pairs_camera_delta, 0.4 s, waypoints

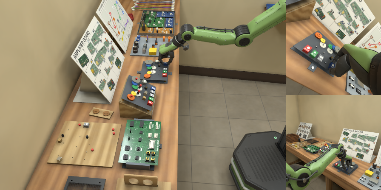R 128 -182 1543, 4 67 74, -99 -5 10, 8, tips 15 31 124, 15 64 125, 7 45 62, -10 42 56. Base. Camera 894, -2 -77 -64

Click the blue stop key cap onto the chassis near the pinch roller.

position x=+1 y=+2 z=+1 grip=-8 thumb thumb_x=+0 thumb_y=+8 thumb_z=-2 index index_x=+1 index_y=-7 index_z=-2 middle middle_x=+0 middle_y=+0 middle_z=+1 ring ring_x=+0 ring_y=+0 ring_z=+0 | base forward=+0 left=+0 turn_left=+0.0
